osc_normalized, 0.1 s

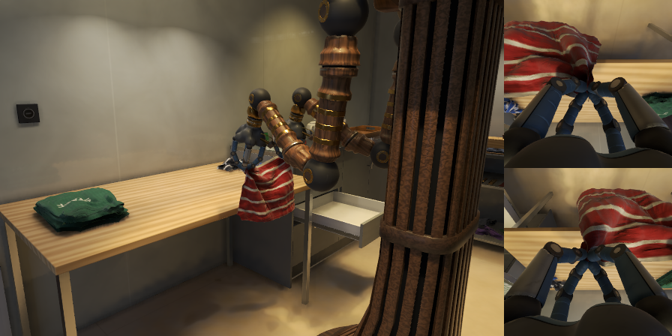R 567 -140 1009, 31 -1 -95, 69 70 22, 8, tips 0 -16 174, 12 0 172, -1 12 171, -10 1 171. L 572 119 1006, 30 -1 -95, -66 72 -22, 4, tips 0 11 176, 14 -1 175, 0 -13 176, -10 3 175. Base. Camera -428 1121 1319, 67 -71 -22, -72 -69 0

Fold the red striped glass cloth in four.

[0.030, 0.000, -0.071, -0.002, 0.027, 0.000, 1.00, 0.000, 0.000, 0.000, 0.000, 0.000, 0.000, 0.000, 0.000, 0.000, 0.000, 0.000, 0.000, 0.027, 0.000, -0.068, -0.002, 0.027, 0.000, 1.00, 0.000, 0.000, 0.000, 0.000, 0.000, 0.000, 0.000, 0.000, 0.000, 0.000, 0.000, 0.000, 0.000, 0.000, 0.000]
